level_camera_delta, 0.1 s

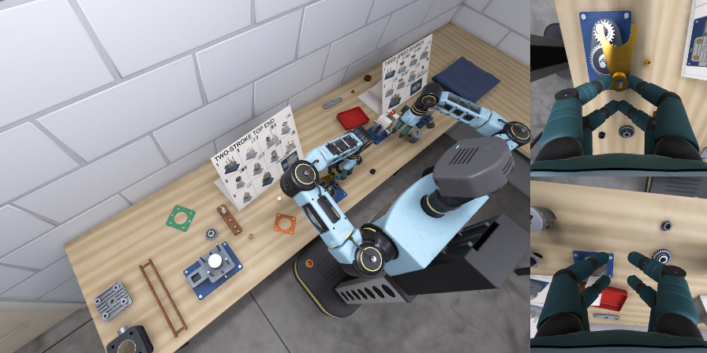R 657 886 713, 0 100 0, -74 0 -68, 23, tips 19 -20 131, 19 19 131, -19 20 131, -19 -20 131. L 337 906 501, -11 99 -6, -58 -1 82, 15, tips 18 16 131, 19 -15 130, -19 -6 127, -19 6 127. Base. Camera 1068, 4 88 46, 100 -4 0

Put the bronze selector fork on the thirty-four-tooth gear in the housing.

R500500500500500500501t500500500i500500500m500500500r500500500 L555517508500500499485t500487496i499520490m500511494r500490495 B500500500
